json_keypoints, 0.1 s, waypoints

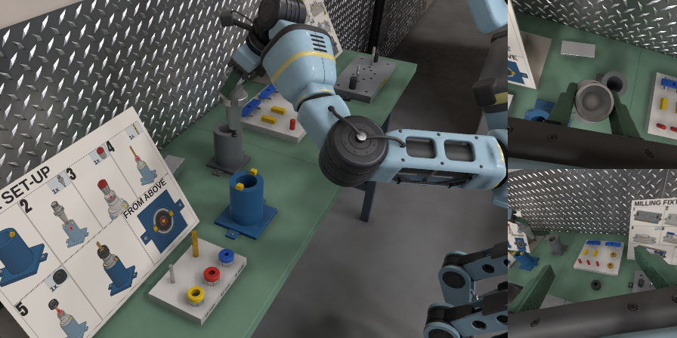R 402 -282 424, 83 38 -40, 42 -91 -1, 110. L 686 265 277, 54 2 -84, 4 -100 0, 41. Base. Camera 198 1066 739, 38 -71 -59, -88 -48 1
{"right": {"points": [301.8, -328.2, 471.7, 374.7, -223.0, 424.5, 428.8, -341.2, 423.4]}, "left": {"points": [621.8, 261.9, 377.7, 687.6, 233.9, 276.6, 685.0, 295.3, 276.6]}, "base": [0.0, 0.0, 0.000]}

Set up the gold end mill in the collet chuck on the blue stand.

{"right": {"points": [300.5, -328.5, 471.8, 373.7, -223.3, 424.6, 427.6, -341.6, 423.7]}, "left": {"points": [605.1, 285.2, 378.0, 668.6, 255.5, 277.2, 671.4, 306.9, 277.0]}, "base": [-0.1, -0.5, 0.000]}
